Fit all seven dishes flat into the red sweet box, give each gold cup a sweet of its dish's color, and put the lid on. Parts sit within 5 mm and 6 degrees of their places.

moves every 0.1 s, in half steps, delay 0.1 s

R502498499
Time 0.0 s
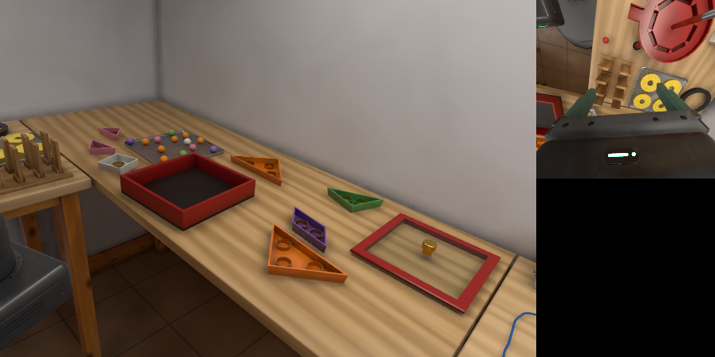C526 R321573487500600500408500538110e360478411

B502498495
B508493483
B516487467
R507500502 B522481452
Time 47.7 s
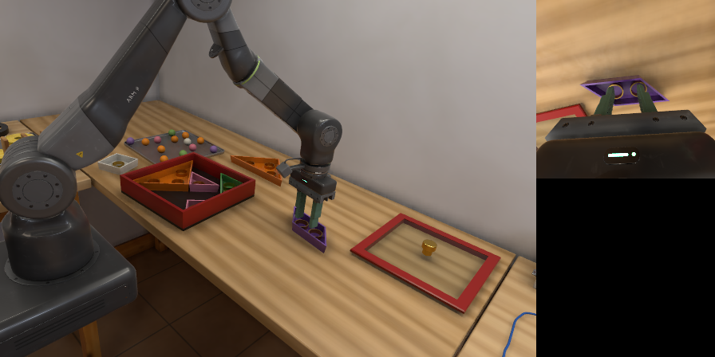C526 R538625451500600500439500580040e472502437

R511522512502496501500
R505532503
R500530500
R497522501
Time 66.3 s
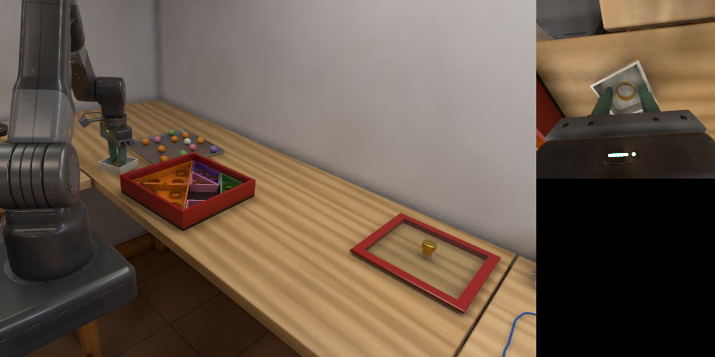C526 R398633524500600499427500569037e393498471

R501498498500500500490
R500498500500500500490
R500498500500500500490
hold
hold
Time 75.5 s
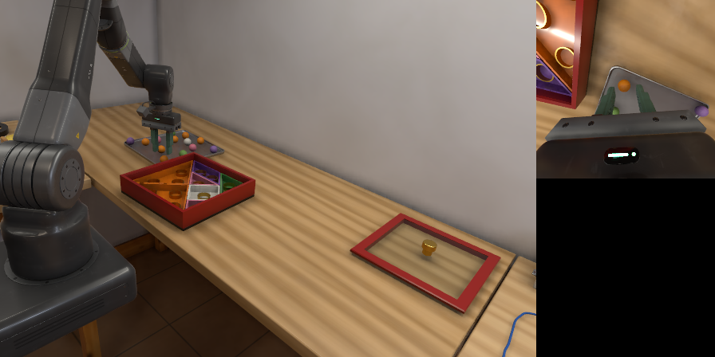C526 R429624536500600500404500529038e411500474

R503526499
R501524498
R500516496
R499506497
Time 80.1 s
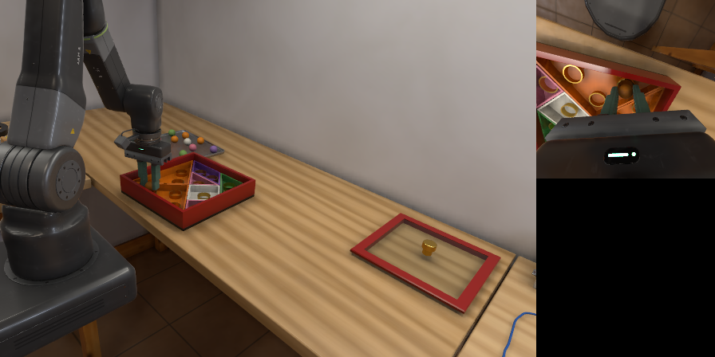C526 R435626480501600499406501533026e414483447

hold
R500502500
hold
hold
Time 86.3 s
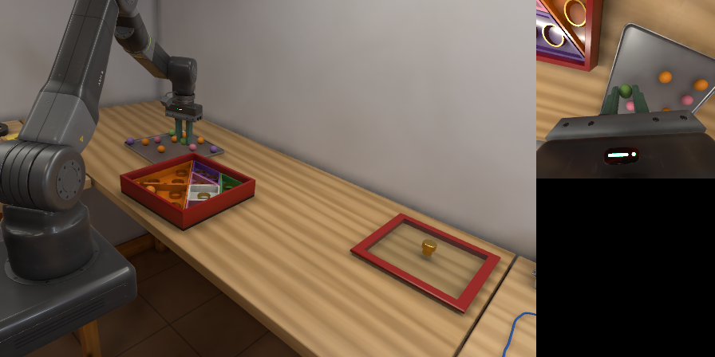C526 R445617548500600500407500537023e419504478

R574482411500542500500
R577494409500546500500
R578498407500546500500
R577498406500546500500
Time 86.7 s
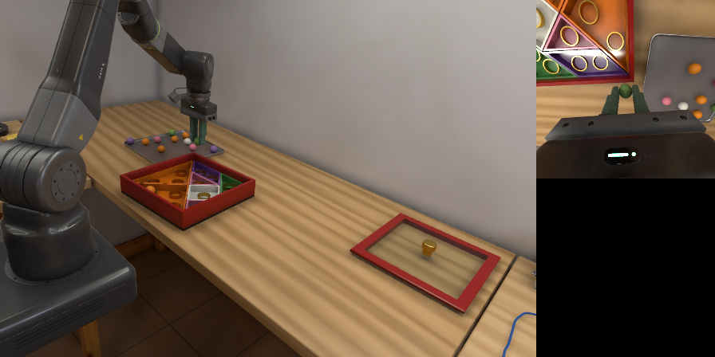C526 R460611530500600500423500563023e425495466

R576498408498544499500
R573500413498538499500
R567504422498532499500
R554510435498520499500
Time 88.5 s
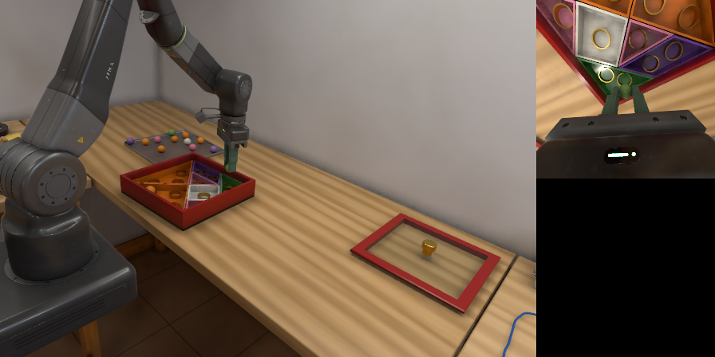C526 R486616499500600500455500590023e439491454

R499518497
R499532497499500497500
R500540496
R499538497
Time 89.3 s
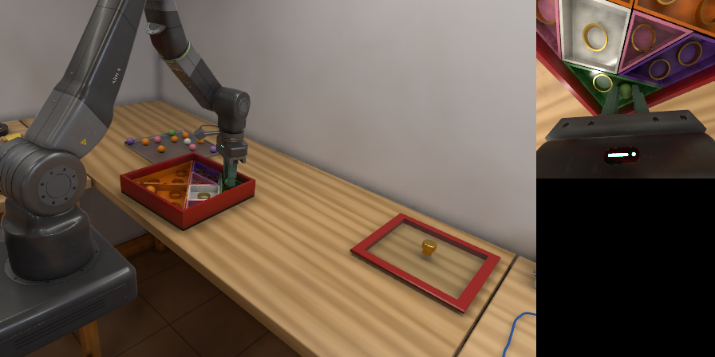C526 R486628498501600500455501589023e442496460

hold
hold
hold
R498500499
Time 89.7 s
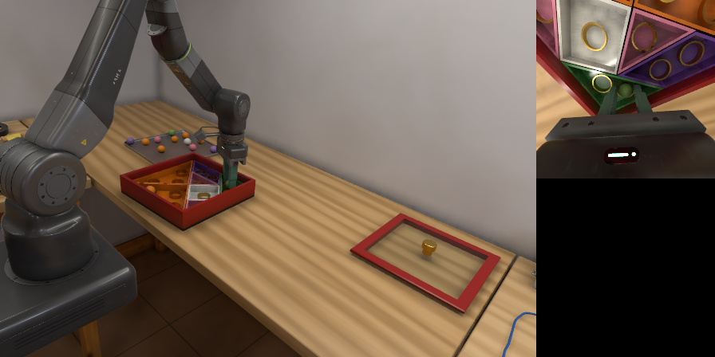C526 R486628498501600500455501589030e443497460

hold
hold
hold
R499486497
R498472499
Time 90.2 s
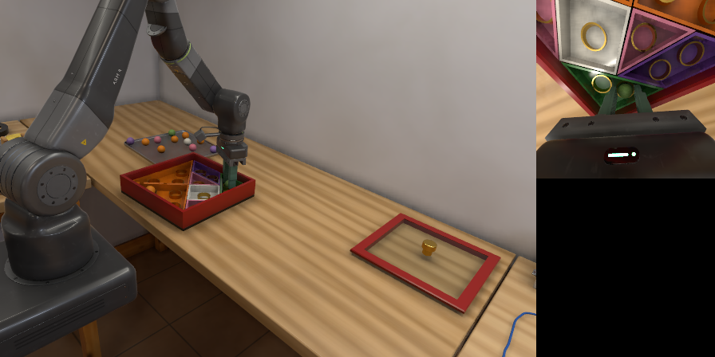C526 R486628498501600499455501589030e443497460

R492450505
R479434515500498500508
R451442540500492500500
R424462566500488500500
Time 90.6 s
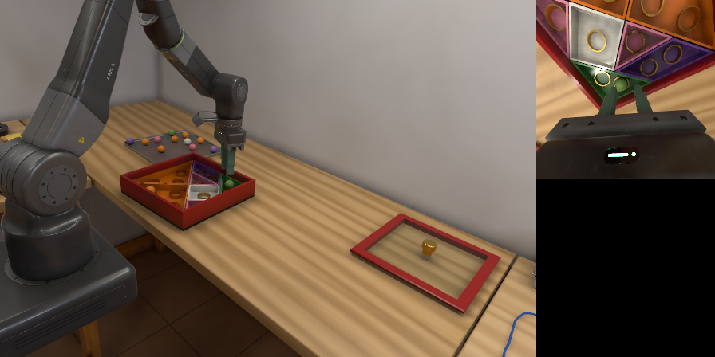C526 R483617501501600500454501589031e438492456

R411482579502484501500
R408494580502482501500
R408500580499480502500
R408500580499480502500
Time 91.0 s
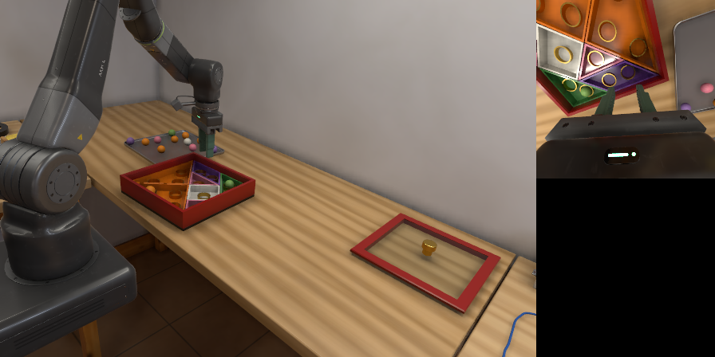C526 R464613519501600500443501582038e428492460

R408500580502480501500
R407498579502480501500
R408498577502480501500
R411500579502480501500
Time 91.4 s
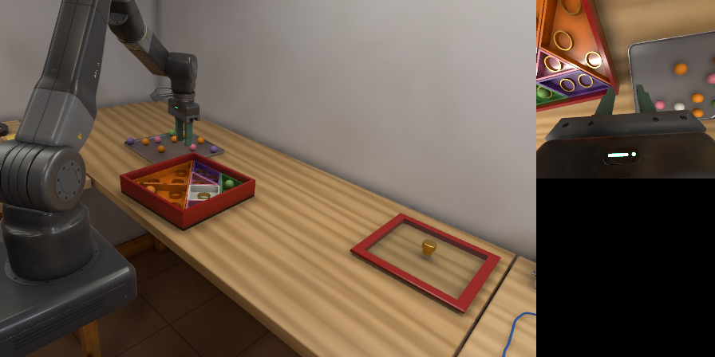C526 R444613537501600500431501573038e419496469

R414508574502484501500
R421516566502488501500
R441530550
R462540531501498503500
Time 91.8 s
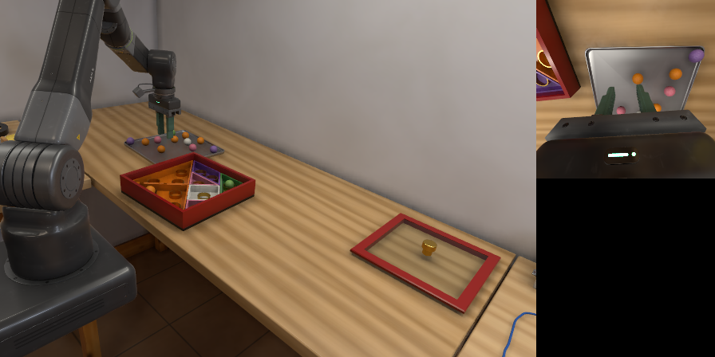C526 R426616554501600500424500565038e410504478

R482534514
R495522504
R499510497
hold
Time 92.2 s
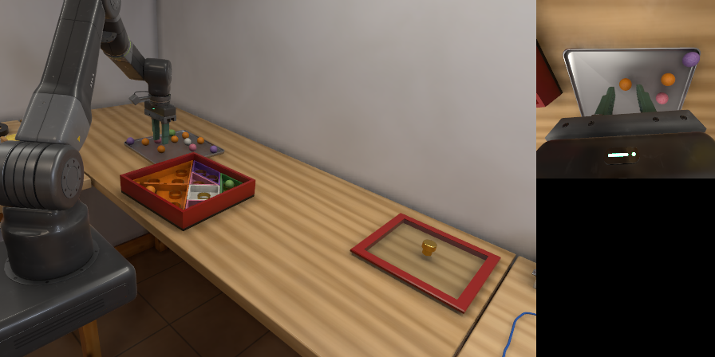C526 R423623557499600500424500564038e407509484

hold
R501498498
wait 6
R500498496
hold
R502498497
hold
hold
R501506498501498498500
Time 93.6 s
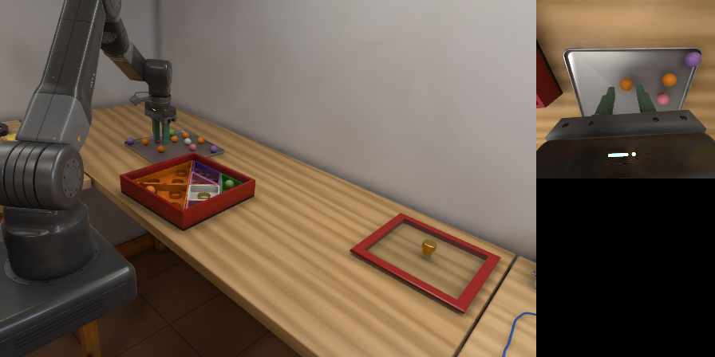C526 R423623557499600500424499564038e408509484

R500514500
R500522500
R500526500
R499524497498500499500
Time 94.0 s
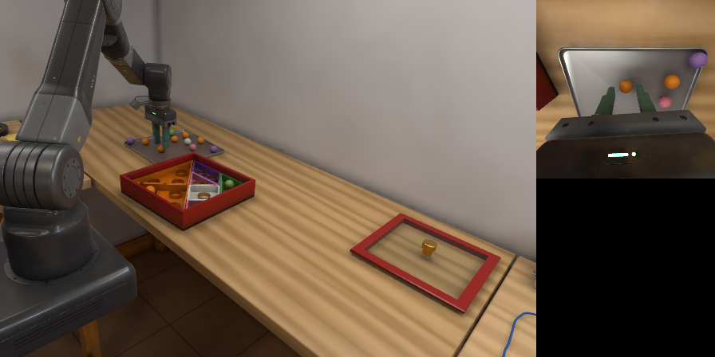C526 R423627557500600500423500564038e407511486

R499516497
hold
hold
R499498497502500501485
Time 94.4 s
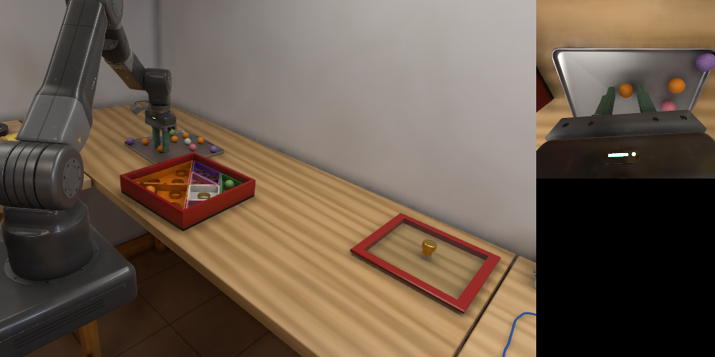C526 R423631557501600499423501564038e407513487

hold
hold
hold
hold
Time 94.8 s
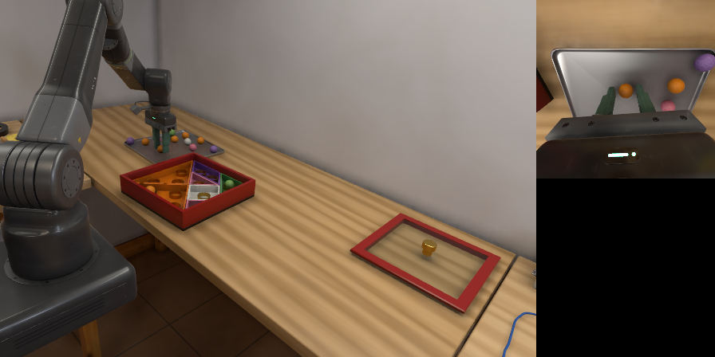C526 R423631557500600500423500564027e407513487

hold
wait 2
R501486498
R502470497
R501446494
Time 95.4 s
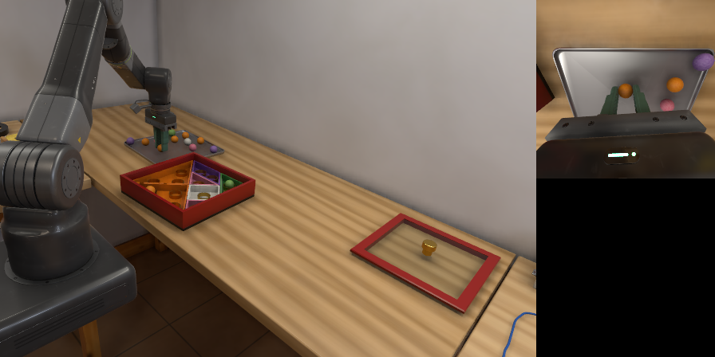C526 R423629557500600500423500564026e407513487

R503428488
R514426459
R526436424500502500500
R534458399500506500500
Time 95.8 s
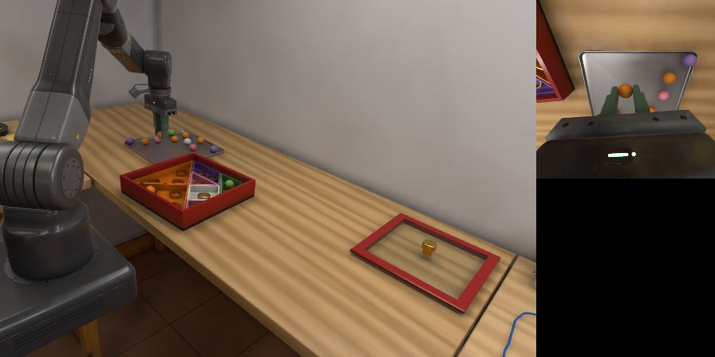C526 R425615551500600500423500564026e408504479

R539482388498508499500
R542496383498508499500
R542498383500506500500
R540498382500506500500
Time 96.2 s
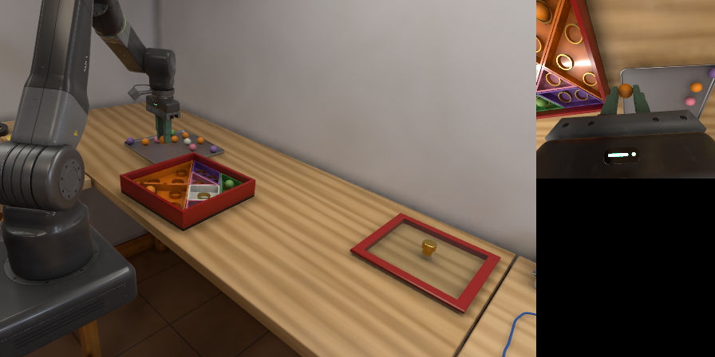C526 R433611527500600500427500568026e412492463

R540498382498508499500
R542498383498508499500
R542498383500508500500
R541498384500506500500
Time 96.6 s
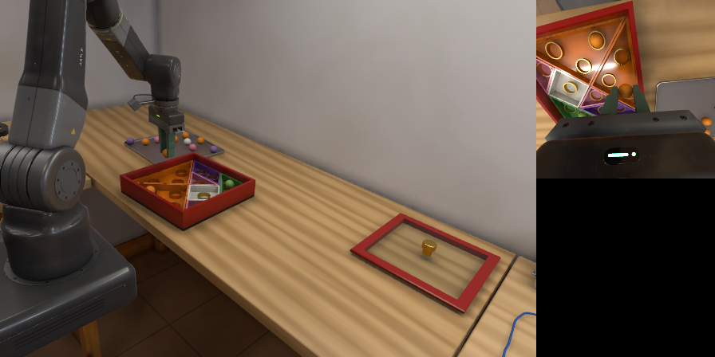C526 R442611501500600500430500572026e415484447

R541500384498506499500
R539502388498506499500
R535502397498504499500
R531508416
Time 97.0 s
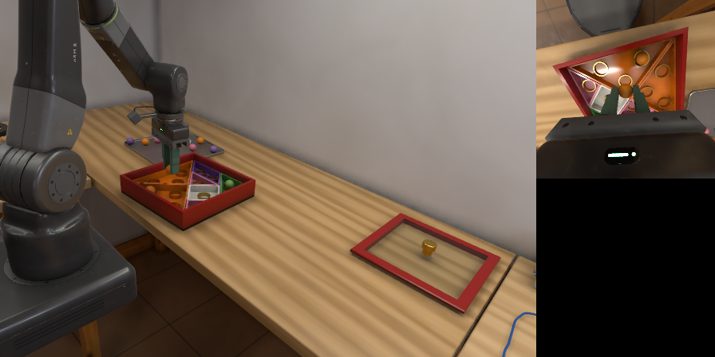C526 R450611476500600500434500575026e417479433

R523516437
R514518462
R507516481
R501510494
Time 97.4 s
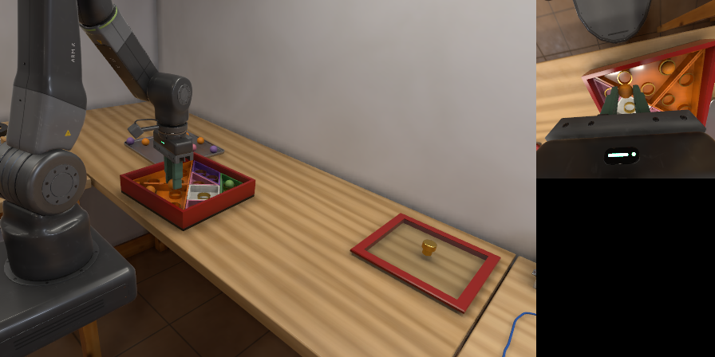C526 R454614464500600500434500575026e419478428

hold
hold
R501498498500502500500
hold
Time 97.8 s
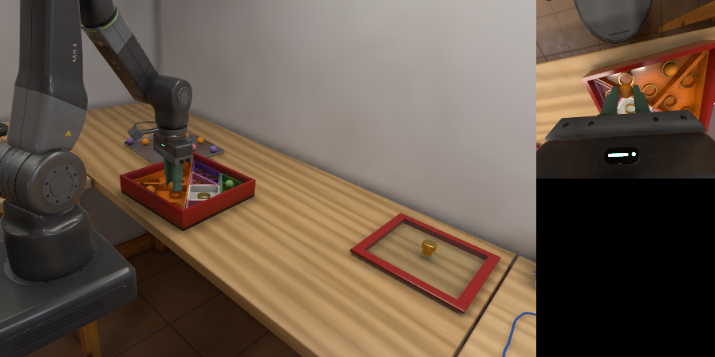C526 R454615464501600500434501575026e420478429

R500500500500500500500
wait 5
R500500500
hold
R500500500
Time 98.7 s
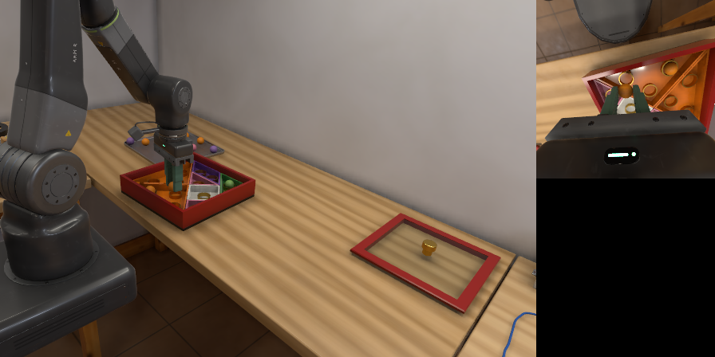C526 R454615464501600500434501575026e420478430

R500500500
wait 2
R498508499
R498520499
R498532499
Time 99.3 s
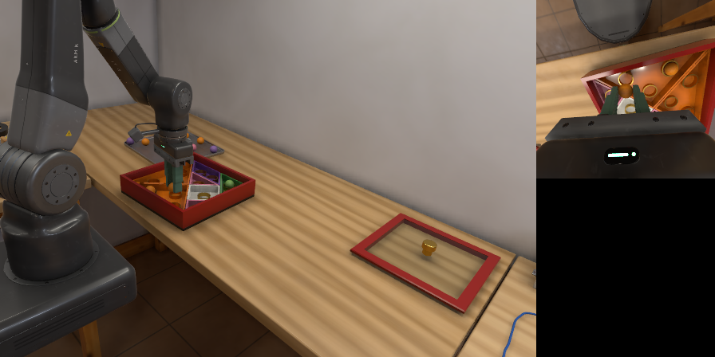C526 R454617464501600500434501575026e420478431

R498540499502500501500
R498540499
R501532498
R500522500
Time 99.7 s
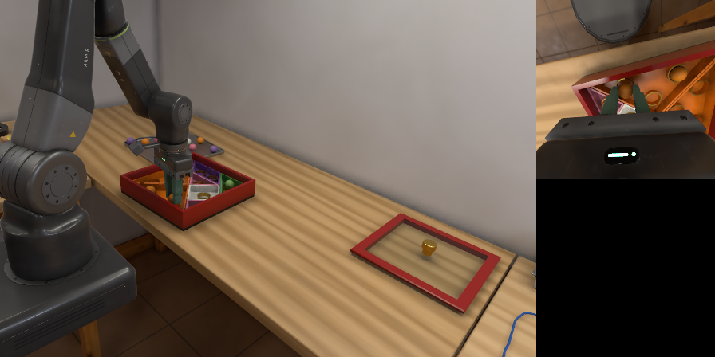C526 R454625464500600500434500575026e424482439

R500516500500500500505
R499508497
R499502497
hold
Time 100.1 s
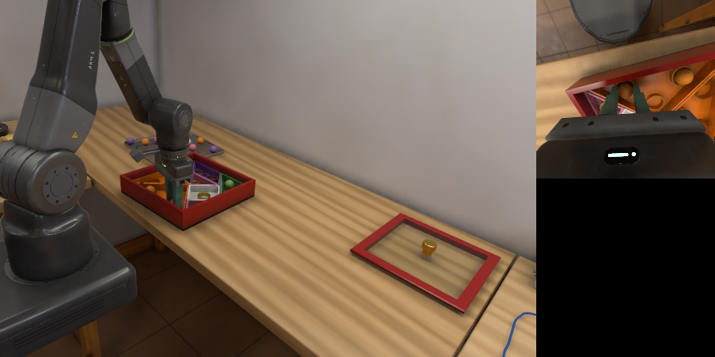C526 R454628464500600500434500575029e427484444

hold
hold
R500488500
R499472502
R500448512
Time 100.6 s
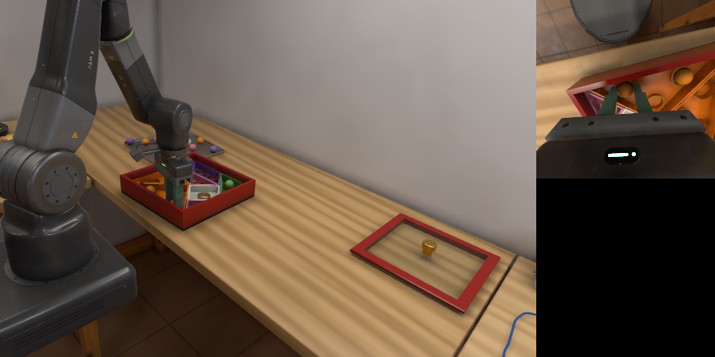C526 R454627464500600500434500575031e426483443

R504434528500500500507
R508444566
R511466603
R514486622
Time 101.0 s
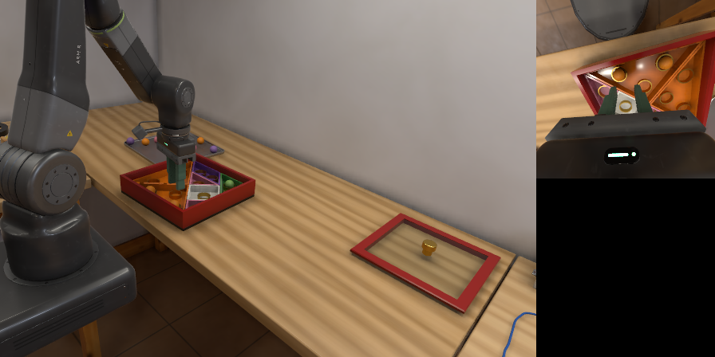C526 R455615471500600500434500575031e421480434

R515496624
R515500624
R513500623
R513500623
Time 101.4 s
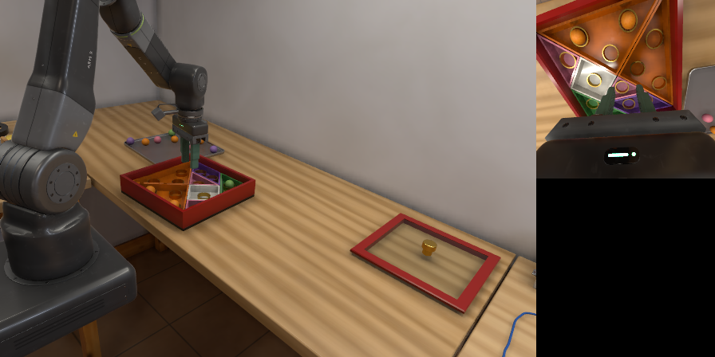C526 R459614499500600499434500575038e424485449

R513500623
R515500624
R516498623
R514498622
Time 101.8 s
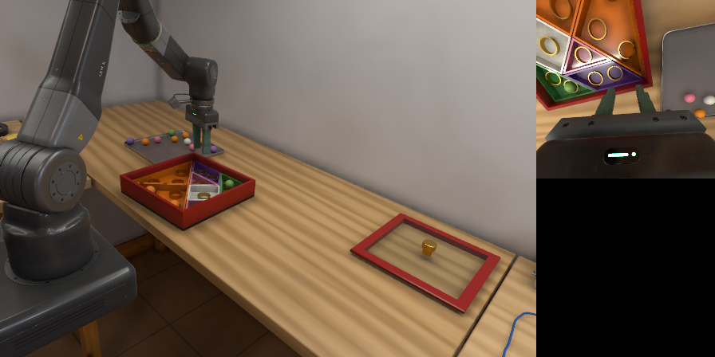C526 R463614527500600499434501576038e427496466

R512500621
R513506616
R514514607
R509530581
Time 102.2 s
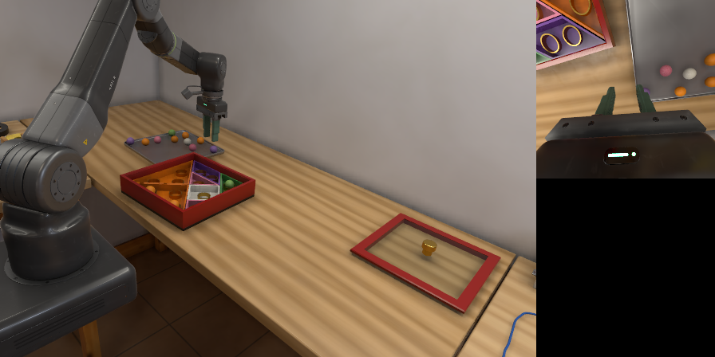C526 R466614554500600499434501576038e429510482

R505540553
R503534525
R503524507
R501510498
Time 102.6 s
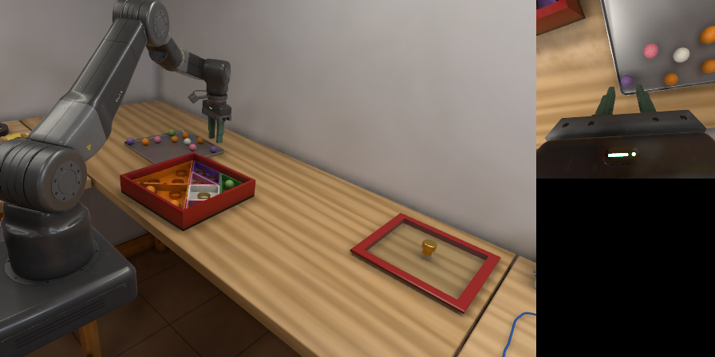C526 R468622567500600499435501576038e431523492

R499502497500500500500
hold
hold
hold
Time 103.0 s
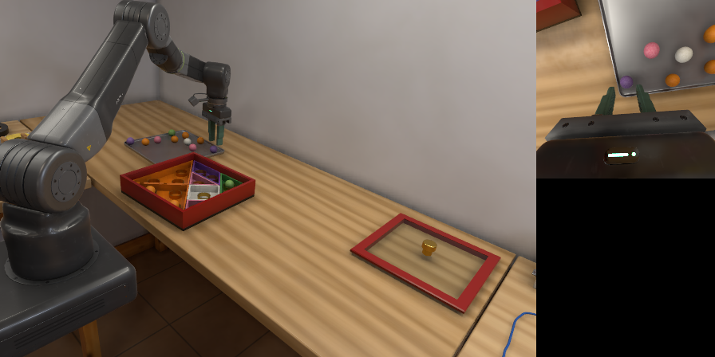C526 R468624567500600499435500576038e431524493

hold
R502498497
R500496496
R500496496
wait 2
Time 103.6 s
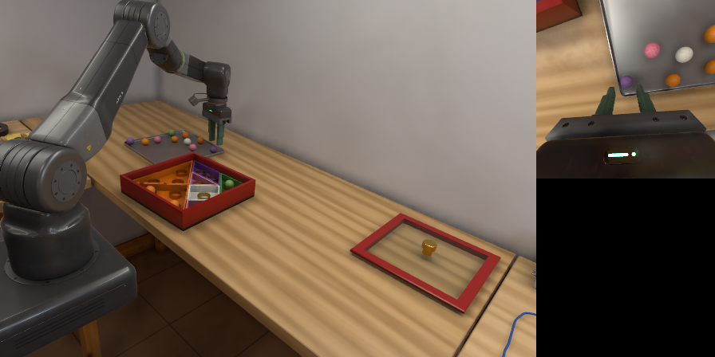C526 R468623567500600500434500576038e431524492

R495506497
R491514495
R493522496
R497526498
R499524497
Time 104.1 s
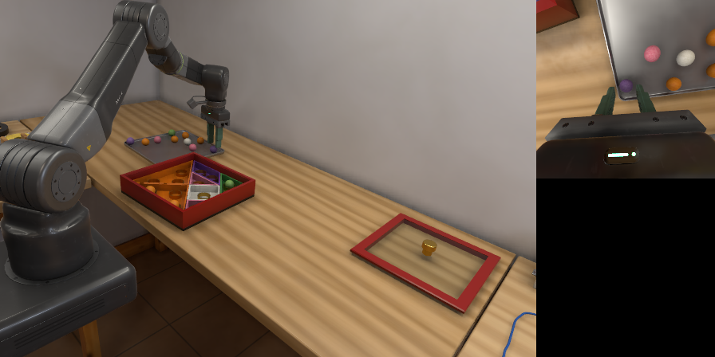C526 R467627567500600499434500576038e431525493

R499516497
hold
R499500497
R499498497502500501486
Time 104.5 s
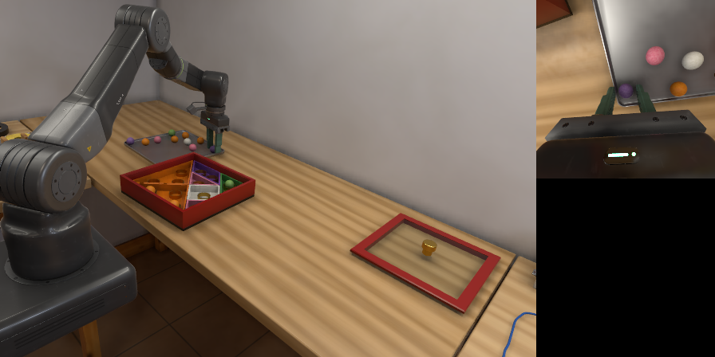C526 R466631567500600499434500576038e431527494

hold
hold
hold
hold
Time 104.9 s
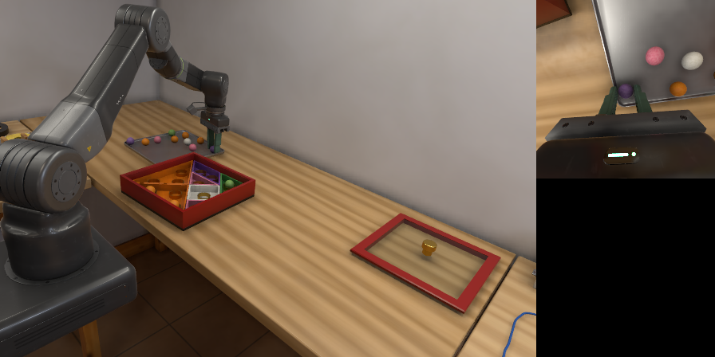C526 R466631567500600500434500576026e431526494

hold
R501484498
R502468497
R500440493
R499422483500504500500
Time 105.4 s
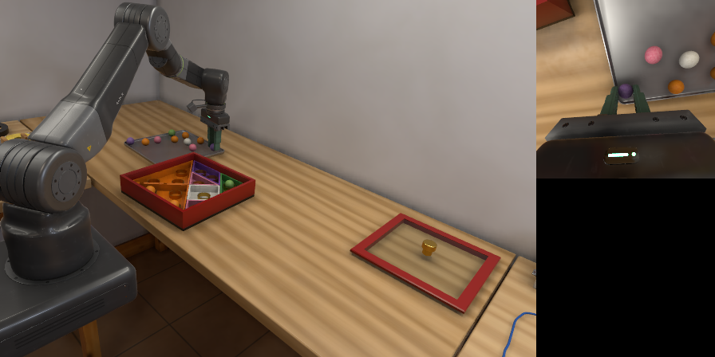C526 R467628567500600500434500576026e431525493

R497424444500512500500
R496440404498522499500
R493462378500528500500
R491486370500528500500
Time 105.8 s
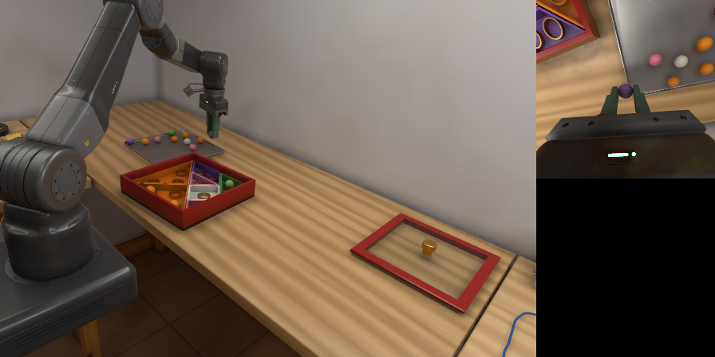C526 R466613555500600500442500581026e429510482

R492500373498528499500
R495502379498526499500
R495508398500516500500
R494514419499508502500
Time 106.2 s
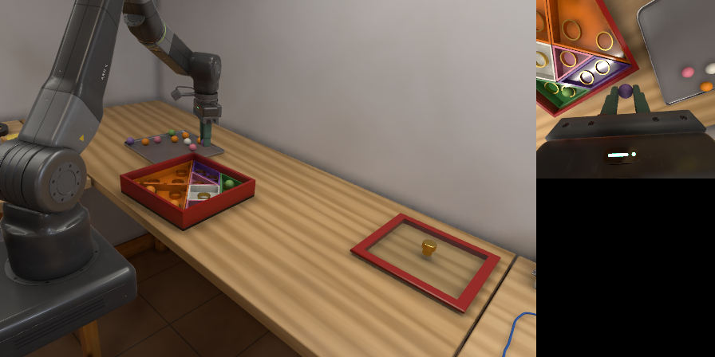C526 R464611528501600500460500592026e427495465

R496518450
R499516476
R499510490498500499500
hold
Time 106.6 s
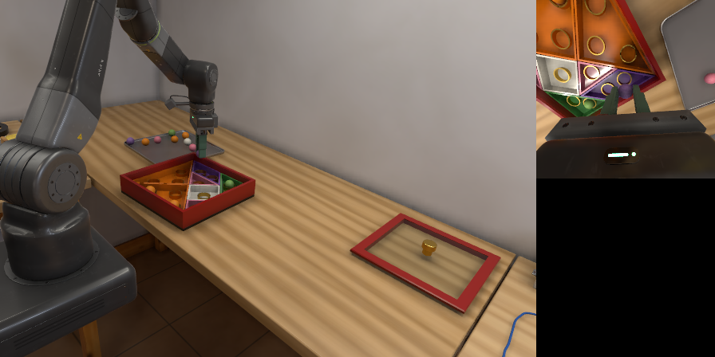C526 R463615516500600500463500593026e427492460

hold
hold
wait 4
R501508498
R501518498
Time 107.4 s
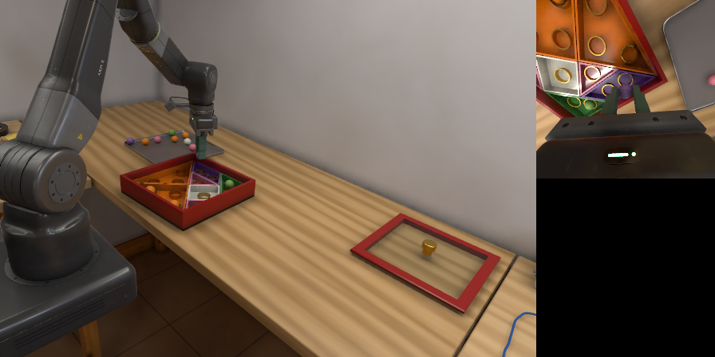C526 R463616516500600499463501593026e427492461

R499532497502500501500
R500540496
R502538497
R499532497
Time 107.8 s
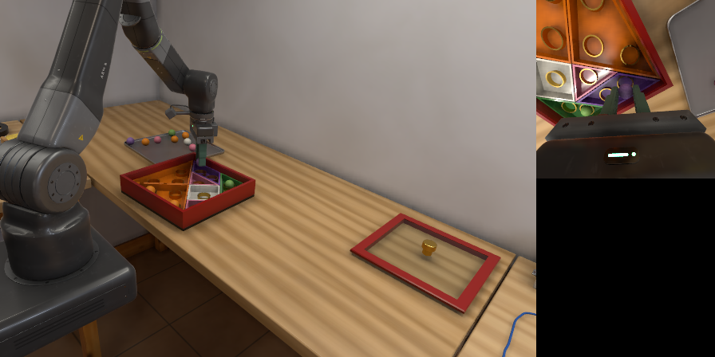C526 R463622516500600500463500593026e428495465

R499522497
R499514497501500498505
R499508497
hold
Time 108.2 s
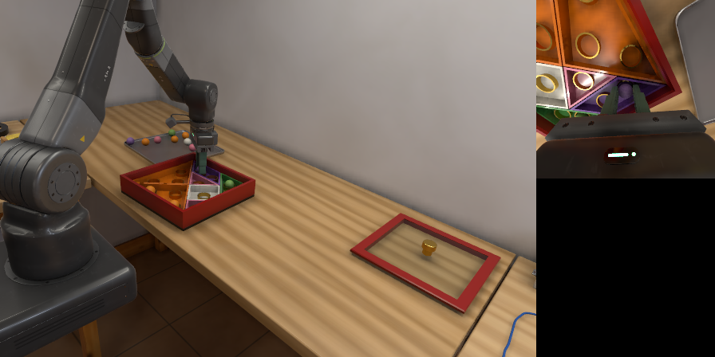C526 R463628516500600500463500593026e429498468

hold
hold
hold
hold
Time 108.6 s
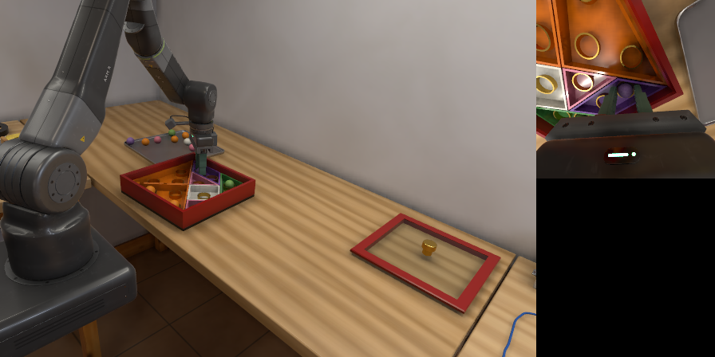C526 R463628516500600500463500593031e429498468

hold
R501484498
R500468500
R494444513500498500500
R487432532500494500504
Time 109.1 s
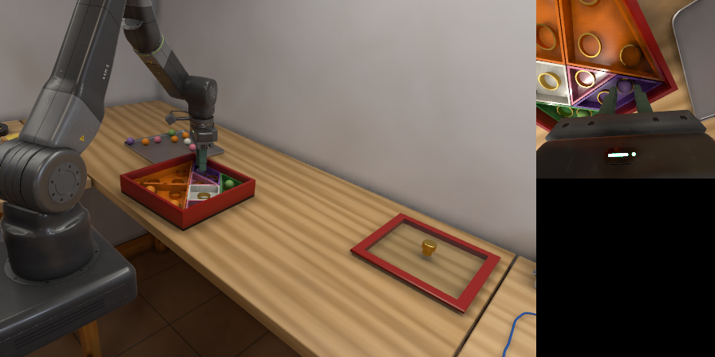C526 R463624517500600500463500593031e429496466

R474444569500486500500
R465468603499478502500
R459488620499472502500
R457498622500472500500
